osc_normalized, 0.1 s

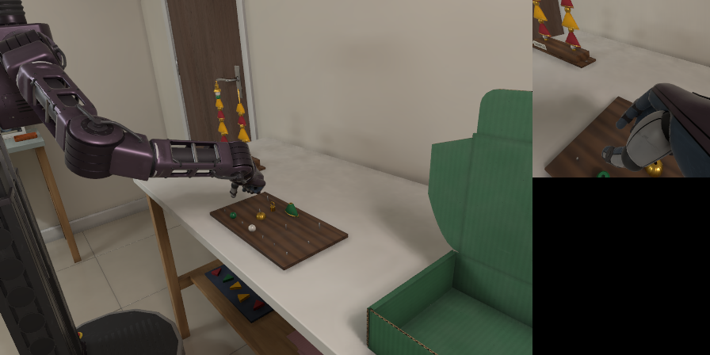R 440 -305 76, -18 55 -82, 95 32 0, 15, tips 12 20 105, 12 58 105, 6 37 62, -8 34 55, -18 32 50. Base. Camera 110 -1112 458, 42 83 -38, 87 -48 -9

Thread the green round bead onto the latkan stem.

[-0.029, -0.048, -0.031, -0.006, 0.007, 0.012, 0.63, 0.000, 0.000, 0.000, 0.000, 0.000, 0.000, 0.000, 0.000, 0.000, 0.000, 0.000, 0.000, 0.000, 0.000, 0.000, 0.000, 0.000, 0.000]
